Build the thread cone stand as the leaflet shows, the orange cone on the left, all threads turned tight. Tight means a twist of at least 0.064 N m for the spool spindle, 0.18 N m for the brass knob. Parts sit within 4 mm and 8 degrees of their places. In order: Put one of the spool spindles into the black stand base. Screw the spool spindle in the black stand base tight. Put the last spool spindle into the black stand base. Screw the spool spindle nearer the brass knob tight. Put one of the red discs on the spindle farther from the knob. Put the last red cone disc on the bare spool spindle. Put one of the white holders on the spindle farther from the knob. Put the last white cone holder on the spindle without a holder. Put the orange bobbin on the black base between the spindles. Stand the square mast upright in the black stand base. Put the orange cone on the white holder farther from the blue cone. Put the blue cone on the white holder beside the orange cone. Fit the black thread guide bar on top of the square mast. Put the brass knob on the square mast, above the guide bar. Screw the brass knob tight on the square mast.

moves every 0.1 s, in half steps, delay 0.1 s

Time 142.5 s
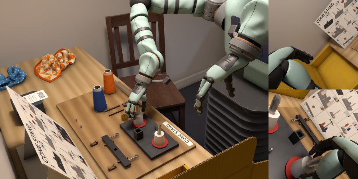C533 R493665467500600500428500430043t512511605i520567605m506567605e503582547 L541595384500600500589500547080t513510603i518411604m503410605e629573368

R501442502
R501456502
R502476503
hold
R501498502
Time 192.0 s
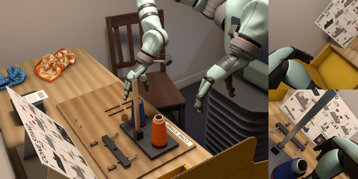C533 R493642467499600500414500449058t512492604i514587605m504539573e509560544 L541595384500600500589500547080t513510603i518411604m503410605e628573368

Rm501499496
hold
Ri500501500
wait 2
R476500511494496497500t500505501i500499500
R448504523486494492500t500513501i500494501
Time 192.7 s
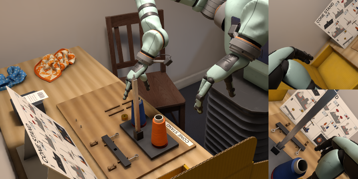C533 R493642467499600500414500449060t512490603i513589604m506536563e509560544 L541595384500600500589500547080t513510603i518411604m503410605e628573368

R427510530481490488500t500517501i500488501
R420518525478488485500t500515501i500485501
R432530493474486483500t500507500i500486500e488538507
R453540458475486480500t500506500i500494500e482548464
R475544432477488483500t500504500i500495500e480560445
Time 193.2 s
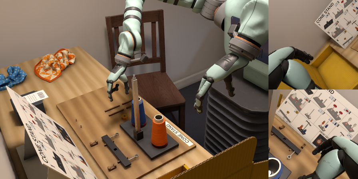C533 R476647470513598483420501440035t513507605i513573605m506536563e506569555 L541595384500600500589500547080t513510603i518411604m503410605e629573368

R489546421478488485500t500505500i500497500e482576444
R496544417479488484500t500501500e486598451
R497546419480490486500t500502500i500497500
R498546420480490486500t500506500i500493500m500500498
R500542424479490484500t501500500i500499500m499500500
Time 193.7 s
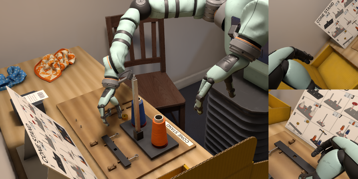C533 R472660449531589468427501431028t513511604i513568605m506536563e502592541 L541595384500600500589500547080t513510603i518411604m503410605e628573368

R504536438483492487500t500499500i500501500
R505526456488494491500m500500501
R507512475i500502500
hold
hold
